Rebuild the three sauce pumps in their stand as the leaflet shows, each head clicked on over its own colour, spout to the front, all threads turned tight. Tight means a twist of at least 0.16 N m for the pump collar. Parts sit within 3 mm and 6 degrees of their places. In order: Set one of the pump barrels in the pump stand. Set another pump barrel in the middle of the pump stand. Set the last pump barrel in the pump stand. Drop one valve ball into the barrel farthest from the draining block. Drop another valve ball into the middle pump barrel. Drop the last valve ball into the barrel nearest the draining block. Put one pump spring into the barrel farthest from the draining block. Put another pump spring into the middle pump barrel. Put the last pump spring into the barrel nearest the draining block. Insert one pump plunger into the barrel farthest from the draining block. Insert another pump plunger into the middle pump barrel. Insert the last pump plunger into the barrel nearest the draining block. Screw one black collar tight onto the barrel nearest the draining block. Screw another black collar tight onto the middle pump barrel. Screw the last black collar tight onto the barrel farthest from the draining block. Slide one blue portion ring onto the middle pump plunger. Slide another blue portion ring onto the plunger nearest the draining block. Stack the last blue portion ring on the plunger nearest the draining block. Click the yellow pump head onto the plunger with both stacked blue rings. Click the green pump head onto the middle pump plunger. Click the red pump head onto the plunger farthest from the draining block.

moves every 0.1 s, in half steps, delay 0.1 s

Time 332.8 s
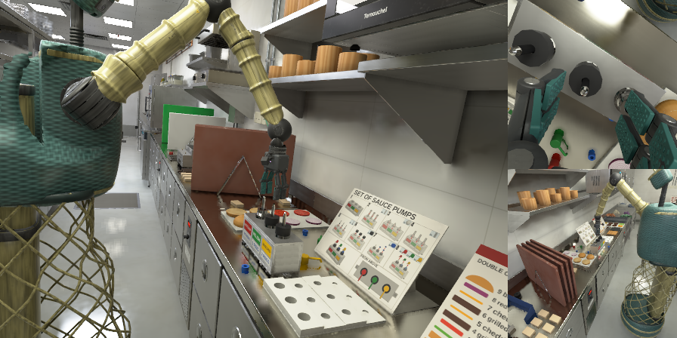C511 R520571542501600500438500578068e453417548

R429450574499438503505
R428456579500434500500
R432458577500434500500e444460488
R432460577501438502500e445462488
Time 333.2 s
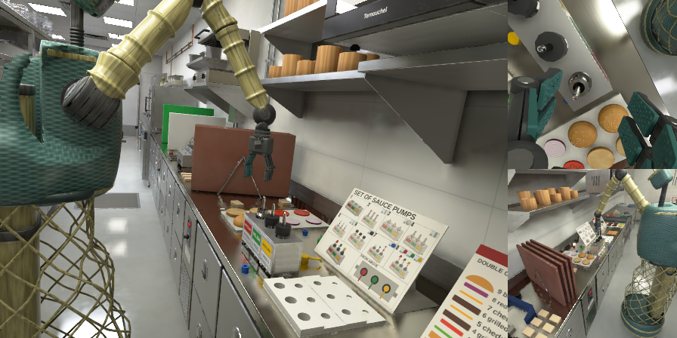C511 R505560557501600500409501542074e437406549

R433460575501444502500
R440466565501458502500
R451472554501470502500
R473486530
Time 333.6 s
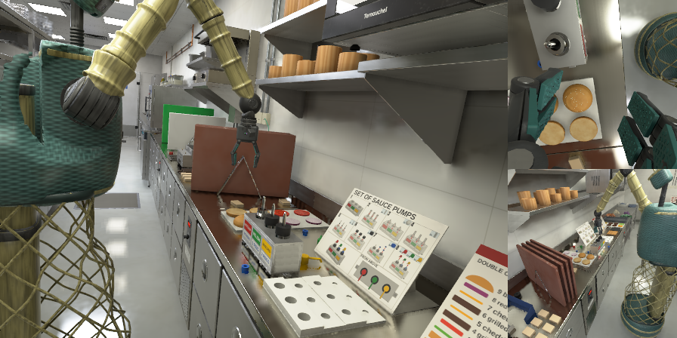C511 R491552572501600499400501506074e424399548

R493496509501496502500
hold
hold
hold
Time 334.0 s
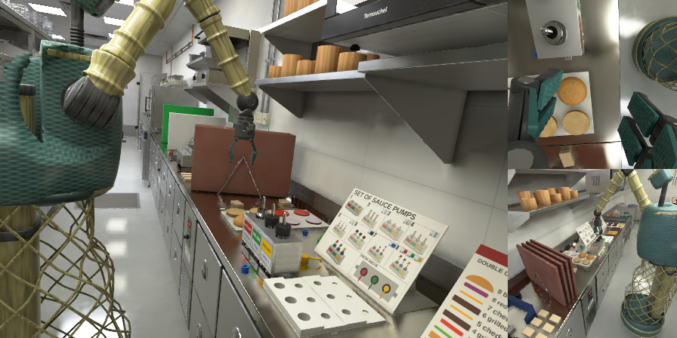C511 R489551574500600500400500502074e421397549

hold
B500500501
B500500505
B500500511
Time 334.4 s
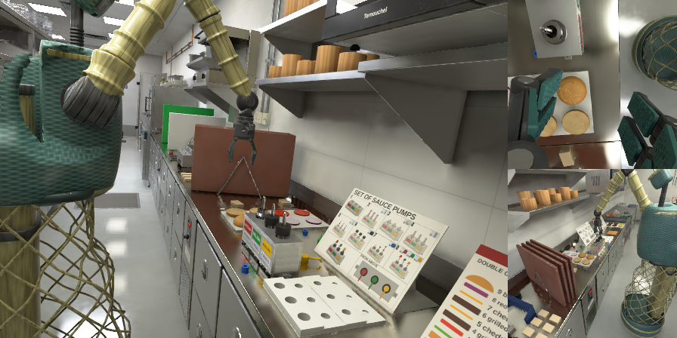C511 R489550575500600500400500502074e422397548

B500500517
B500500523
R499500503 B500500529
B500500535
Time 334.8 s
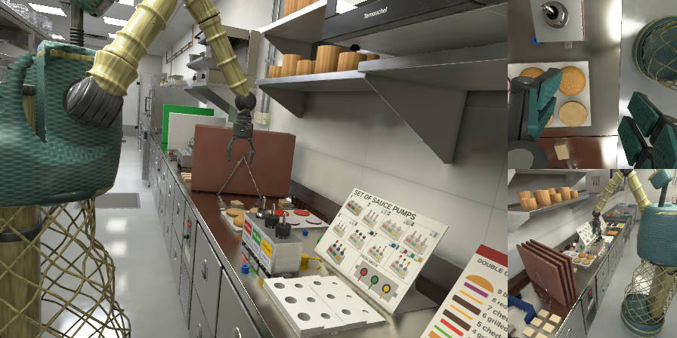C511 R487551584500600500400500496074e421397553

B500500540
B500500545
B500500550
R497498503 B500500555
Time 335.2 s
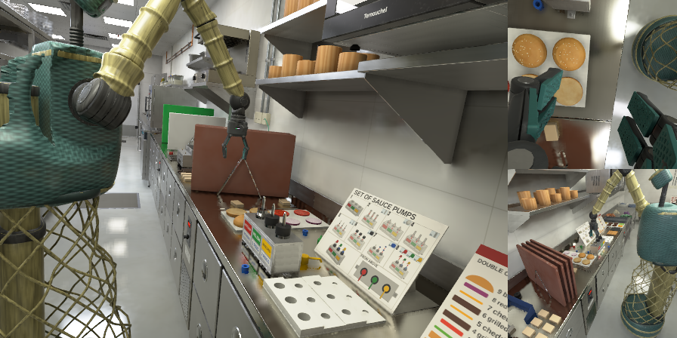C511 R480551603500600500401500483074e418397564

B500500559
B500500563
B501500568
B501500570
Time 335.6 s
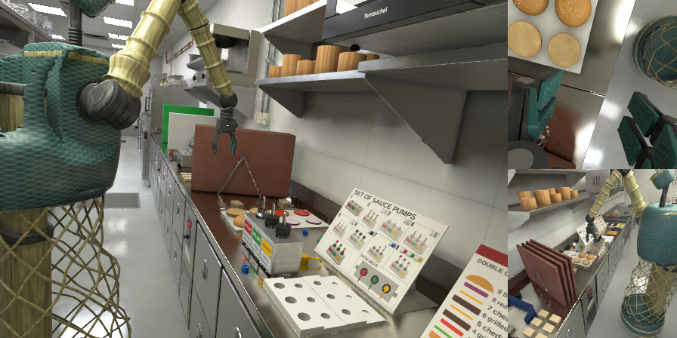C511 R464550630500600500406500466074e412397579

B500500575
R498500501 B500500577
B500500579
B500500582
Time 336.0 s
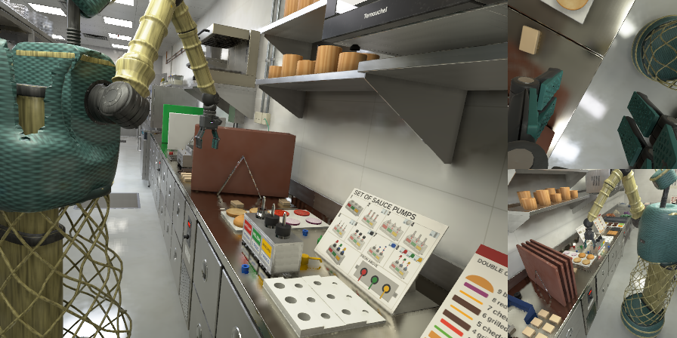C511 R440550658500600500416500445074e400398596

R498500501500498500500 B501500583
B501500584
B500500586
B500500585
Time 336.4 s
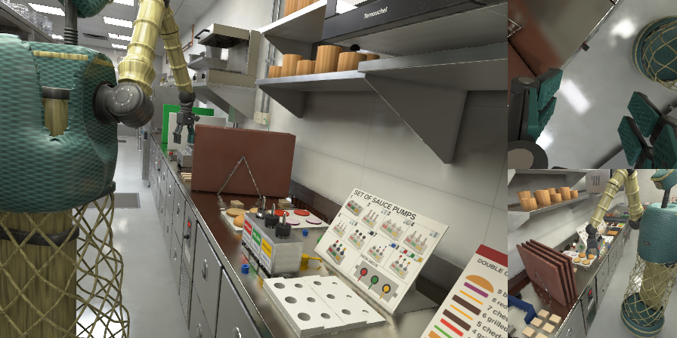C511 R405551683500600500434500425074e383398613

B500500586
B500500586
B501500584
B501500583
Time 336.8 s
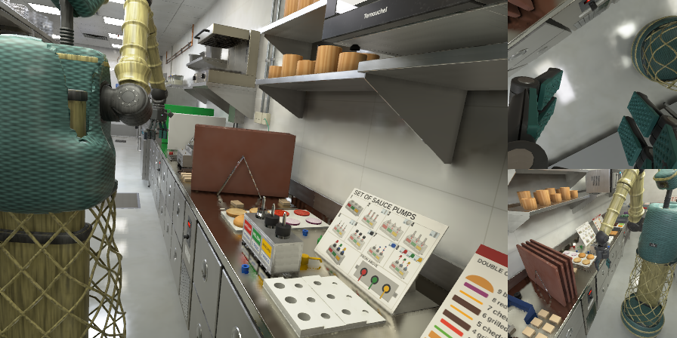C511 R365551697500600500455500411074e362398624

B500500581
B500500580
R501498497 B500500577
B500500575
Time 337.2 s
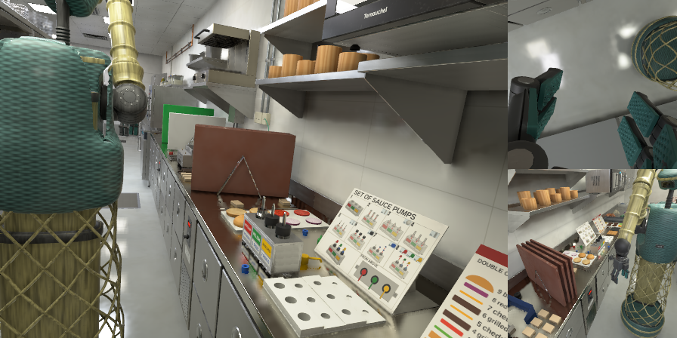C511 R325550701500600500478500402074e339398629

B500500571
B500500567
B501500564
B501500560
